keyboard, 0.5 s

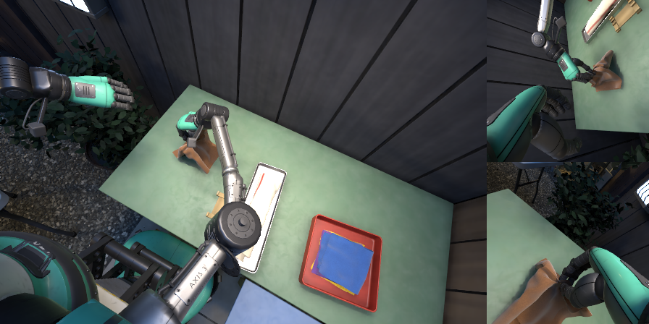R -154 698 422, 1 100 0, -90 1 43, 0, tips 15 41 123, 23 55 125, 6 54 124, -10 43 56, -22 41 51. L -345 531 430, -2 87 49, -100 -1 -2, 52, tips 15 -14 124, 21 -80 125, 4 -80 125, -13 -81 121, -27 -83 109. Base. Camera 1560, 5 90 43, 100 -5 0

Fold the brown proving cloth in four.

R> r47 s6 L> x1
